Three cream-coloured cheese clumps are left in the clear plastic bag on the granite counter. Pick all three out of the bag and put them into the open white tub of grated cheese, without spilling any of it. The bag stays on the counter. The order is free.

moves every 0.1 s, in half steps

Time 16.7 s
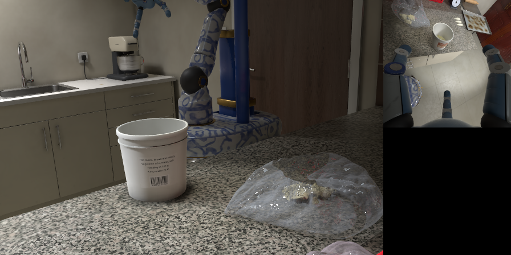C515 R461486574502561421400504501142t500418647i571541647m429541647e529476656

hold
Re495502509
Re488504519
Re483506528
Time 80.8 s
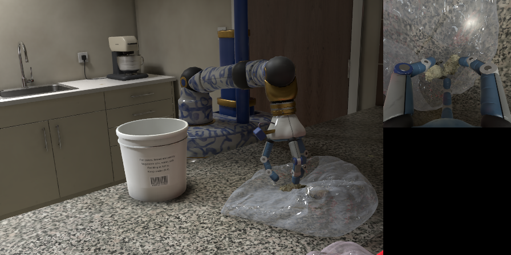C515 R554589461506598483488517598053t500466647i530517647m470517647e543537553

hold
hold
hold
hold
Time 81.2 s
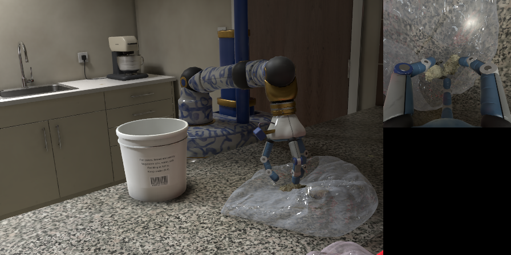C515 R554589461506598483488517598053t500466647i530517647m470517647e543537553

hold
hold
hold
hold
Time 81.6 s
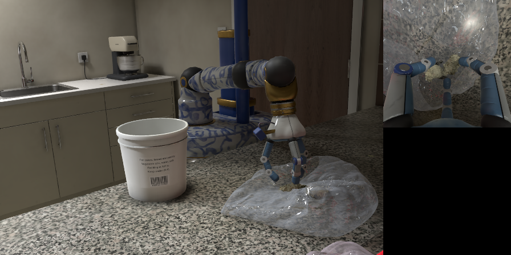C515 R554589461506598483488517598053t500466647i530517647m470517647e543537553

hold
hold
hold
hold
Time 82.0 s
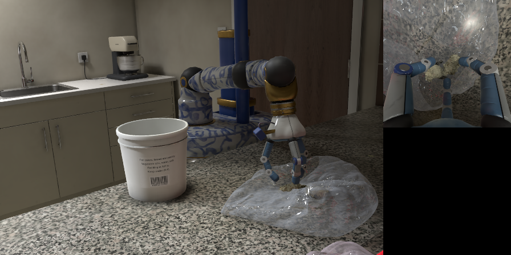C515 R554589461506598483488517598053t500466647i530517647m470517647e543537553

hold
hold
hold
hold
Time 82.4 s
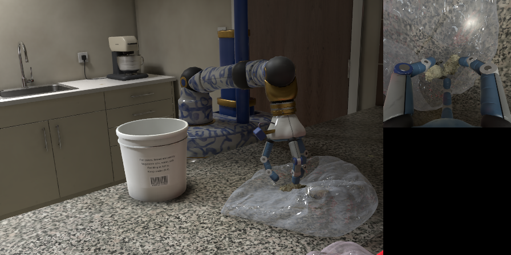C515 R554589461506598483488517598053t500466647i530517647m470517647e543537553

hold
hold
hold
hold
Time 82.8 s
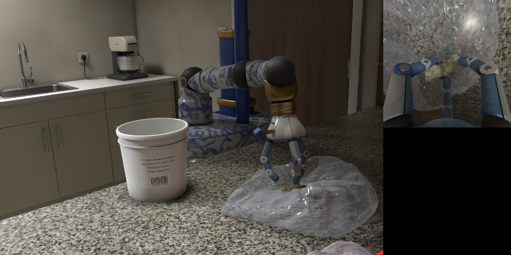C515 R554589461506598483488517598053t500466647i530517647m470517647e543537553

hold
hold
hold
hold
